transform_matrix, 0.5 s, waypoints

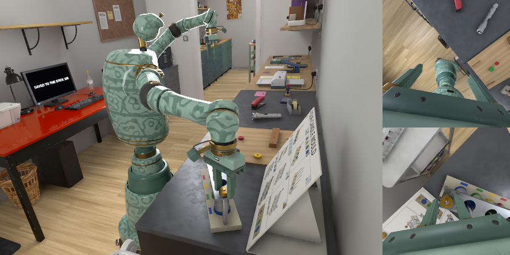R 190 -809 136, -1 0 -100, -40 92 1, 38. L 474 110 368, 0 0 -100, 0 -100 0, 110. Base. Camera -3 -1360 569, 19 90 -38, 97 -24 -8
right matrix: -0.915 -0.402 -0.015 0.190 -0.402 0.915 -0.001 -0.809 0.014 0.005 -1.000 0.136; gripper: 0.038
left matrix: 1.000 0.001 -0.001 0.474 0.001 -1.000 0.000 0.110 -0.001 0.000 -1.000 0.368; gripper: 0.110
base: 0.000 0.000 0.000

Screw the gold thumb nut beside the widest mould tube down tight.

right matrix: -0.068 -0.998 -0.018 0.190 -0.998 0.068 0.001 -0.808 0.000 0.018 -1.000 0.136
left matrix: 1.000 0.001 0.000 0.474 0.001 -1.000 0.000 0.111 0.000 0.000 -1.000 0.368
